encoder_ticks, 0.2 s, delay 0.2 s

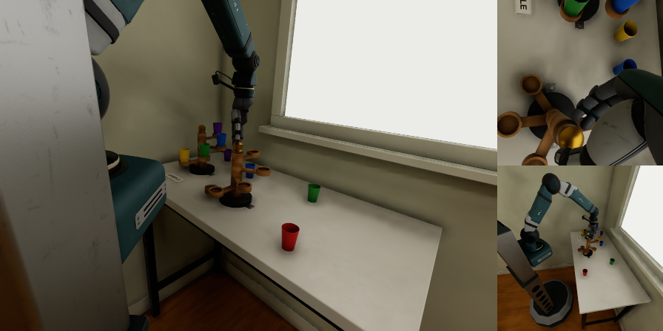R joints 27 30 99 51 -29, 474 -211 197, -60 -3 -80, 80 4 -60, 36, tips 15 22 124, 22 73 126, 4 73 126. Torso joints 667. Base. Camera -238 -230 367, 94 -3 -33, -1 -100 6
2351,2388,3175,2628,1716,36,15,22,124,22,73,126,4,73,126,667,0,0,2048

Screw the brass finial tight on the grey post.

2310,2351,3236,2606,1128,37,16,22,124,21,73,126,4,73,126,667,0,0,2048
